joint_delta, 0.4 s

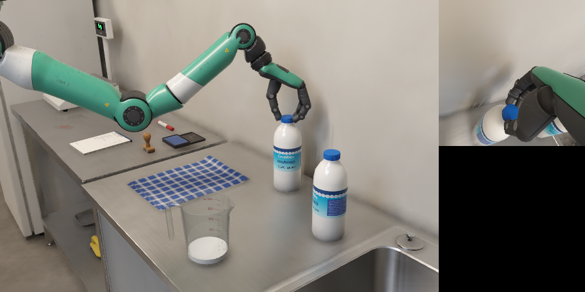R joints 25 53 73 -12 -91 18, 795 -357 1148, 1 1 -100, 69 -73 0, 30, tips 19 32 152, 34 82 154, 9 83 154. Camera -92 -1353 1587, 50 78 -37, 83 -56 -5

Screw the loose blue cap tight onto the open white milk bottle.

R450538394319445792486t505531490i497486496m499484495
